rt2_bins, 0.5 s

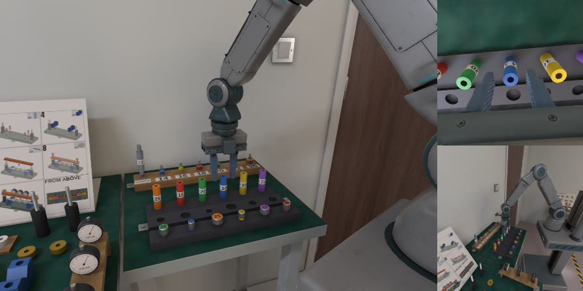R 516 85 69, 0 0 -100, -30 -95 0, 41. Base. Camera 12 471 392, 76 -55 -35, -59 -81 1

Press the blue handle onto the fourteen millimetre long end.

0 128 128 115 128 128 128 160 128 128 128
